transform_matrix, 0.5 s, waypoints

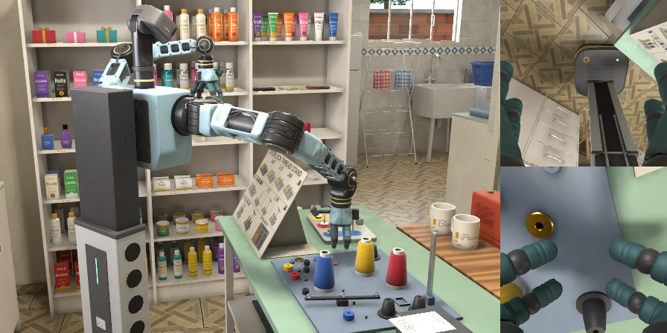R 330 -540 45, 1 0 -100, 83 55 1, 35, tips 19 -26 110, 19 26 110, -19 26 110, -19 -25 110. L 472 146 418, 0 0 -100, 0 -100 0, 112, tips 19 66 131, 19 -66 131, -19 -66 131, -19 66 131. Base. Camera -1008 -1306 672, 75 62 -24, 64 -77 -1
right matrix: -0.553 0.833 0.008 0.330 0.833 0.553 0.003 -0.540 -0.002 0.009 -1.000 0.045; gripper: 0.035; thumb: 0.019 -0.026 0.110; index: 0.019 0.026 0.110; middle: -0.019 0.026 0.110; ring: -0.019 -0.025 0.110
left matrix: 1.000 0.000 -0.002 0.472 0.000 -1.000 0.000 0.146 -0.002 0.000 -1.000 0.418; gripper: 0.112; thumb: 0.019 0.066 0.131; index: 0.019 -0.066 0.131; middle: -0.019 -0.066 0.131; ring: -0.019 0.066 0.131
base: 0.000 0.000 0.000

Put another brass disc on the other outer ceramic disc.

right matrix: -0.468 0.884 0.004 0.293 0.884 0.468 0.003 -0.565 0.001 0.005 -1.000 0.026; middle: -0.019 0.026 0.111; ring: -0.019 -0.026 0.110
left matrix: 1.000 0.000 -0.001 0.472 0.000 -1.000 0.001 0.146 -0.001 -0.001 -1.000 0.417
